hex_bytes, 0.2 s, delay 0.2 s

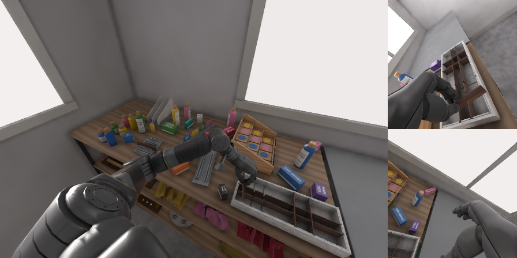R 505 195 228, 0 100 0, 67 0 74, 96, tips 15 -12 123, 21 106 124, 4 106 125, -13 107 122, -28 104 102. L 199 526 344, 9 100 -3, -96 10 28, 0, tips 15 -41 125, 24 -55 125, 8 -54 126, -10 -42 56, -22 -42 51. Base. Head 42 36. Camera 642, -1 60 80, 100 1 0

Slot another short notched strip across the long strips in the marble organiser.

7FB8008008008008000008008008008008008008008008008008008008008008007D879588F80F80F862FFF800800800800800800800800800800800800800800800800800800800800
